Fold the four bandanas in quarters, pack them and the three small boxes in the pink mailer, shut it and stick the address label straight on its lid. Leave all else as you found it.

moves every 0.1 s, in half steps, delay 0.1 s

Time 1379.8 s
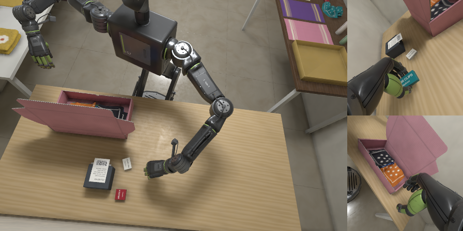C564 R365711419500600500534500406050t515514624i521579625m504579625r488580622l472582609e370676512 L505748298500600499600500504030t515477625i521432625m504432625r487433622l472436609e577684350

L514480600503504501500
L508488596
L501492596501504502500
L493494598
L488494598502502499500
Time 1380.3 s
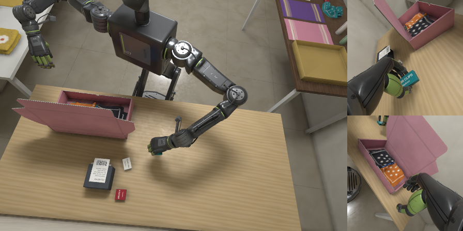C564 R365711419500600500534500406050t515514624i521579625m504579625r488580622l472582609e370676512 L506745324500600499600500502030t515477625i521432625m504432625r487433622l472436609e590680363

L482494595502504499500
L477494586t499485496r501502500
L470496574
L464496563
L447496552501502502500e475506468
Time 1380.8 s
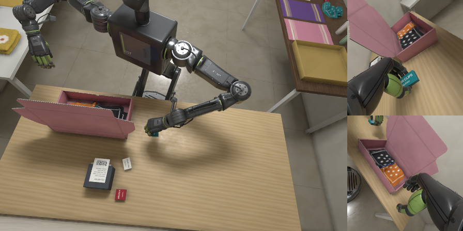C564 R365710419500600500534500406050t515514624i521579625m504579625r488580622l472582609e370676512 L500744345500600500600500500030t515477624i521432625m504432625r488433622l472436609e593679366

L429496546e455510447
L415496540
L410496536
L411496533500500500500
L415498531
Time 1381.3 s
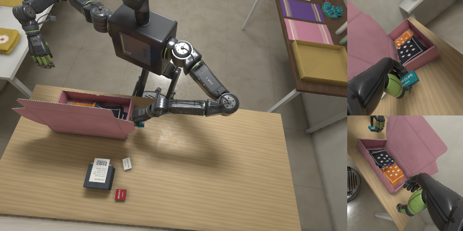C564 R364711419500600500534500406050t515514624i521579625m504579625r488580622l472582609e370677512 L476743358500600500600500499030t515477624i521432625m504432625r488433622l472436609e574685348

L418500530e405520448
L417498528
L415498524
L415498524
L415498524
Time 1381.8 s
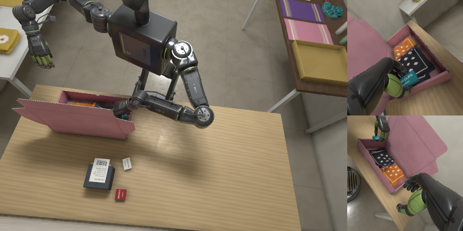C564 R364711419500600500534500406050t515514624i521579625m504579625r488580622l472582609e370677512 L452743365500600500600500499030t515477624i521432625m504432625r488433622l472436609e547691337

L418500525
L420506524e403512494
L421512523e407512501
L439512518
L459508513
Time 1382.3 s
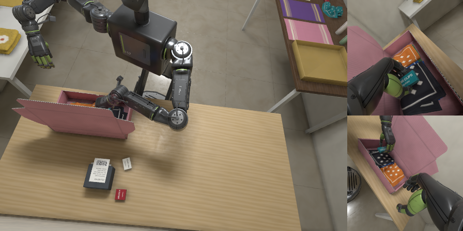C564 R364711419500600500534500406050t515514624i521579625m504579625r488580622l472582609e370677512 L431745371500600501600500499030t515477624i521432625m504432625r488433622l472436609e526694335

L482504508
hold
hold
hold
L483498503
